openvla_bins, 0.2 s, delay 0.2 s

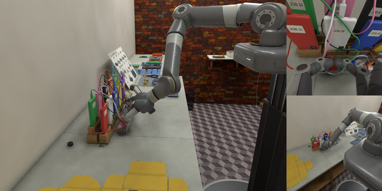R -98 102 1086, -77 53 37, 18 -38 91, 0, tips 0 -13 158, 30 125 157, 0 8 161, -30 125 157. Base. Camera 1338, -1 -94 -34

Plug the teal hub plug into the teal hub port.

128 131 129 128 128 128 0 128 128 128 128 125 130 128 128 128 128 125 130 128 128 128
